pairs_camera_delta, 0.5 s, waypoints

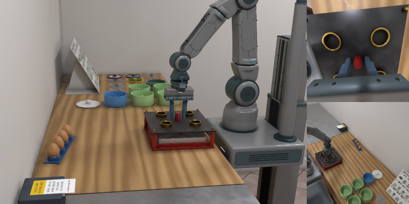R 99 57 1556, -2 95 30, -99 3 -15, 38. Base. Camera 609, 2 -95 -30

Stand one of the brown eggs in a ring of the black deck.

position x=-11 y=-34 z=-11 rotation rx=+0.5 ry=-0.5 rz=+0.0 grip=+14
